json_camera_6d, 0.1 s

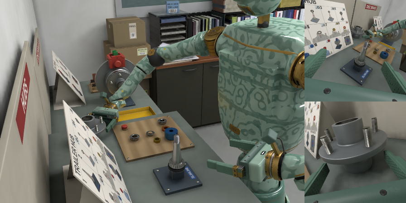R -245 110 1295, -35 52 -78, -93 -12 34, 110. L 188 136 787, -74 -8 66, 65 -34 68, 110. Base. Camera 664, -4 -91 -42
{"right": {"position": [-0.245, 0.110, 1.295], "rotation": [-0.082, -0.849, -0.522, -0.934, -0.117, 0.338], "gripper": 0.110}, "left": {"position": [0.188, 0.136, 0.787], "rotation": [-0.174, -0.936, -0.306, 0.646, -0.343, 0.682], "gripper": 0.110}, "base": [0.000, 0.000, 0.000]}

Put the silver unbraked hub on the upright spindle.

{"right": {"position": [-0.256, 0.122, 1.270], "rotation": [-0.084, -0.847, -0.524, -0.932, -0.119, 0.341], "gripper": 0.110}, "left": {"position": [0.188, 0.136, 0.787], "rotation": [-0.174, -0.936, -0.306, 0.646, -0.343, 0.682], "gripper": 0.110}, "base": [0.000, 0.000, 0.000]}
